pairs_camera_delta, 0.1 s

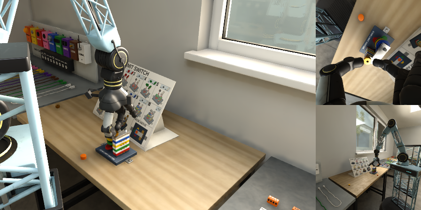R -154 97 992, -3 90 43, 25 -41 88, 22, tips 0 -24 158, 30 125 157, 0 21 160, -30 124 157. Camera 636, 3 -90 -43

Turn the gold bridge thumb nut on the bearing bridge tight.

position x=-1 y=+0 z=-1 rotation rx=+0.9 ry=-23.9 rz=-11.3 grip=+1 thumb thumb_x=+0 thumb_y=+0 thumb_z=+0 index index_x=+0 index_y=-1 index_z=+0 middle middle_x=+0 middle_y=+0 middle_z=+0 ring ring_x=+0 ring_y=+0 ring_z=+0
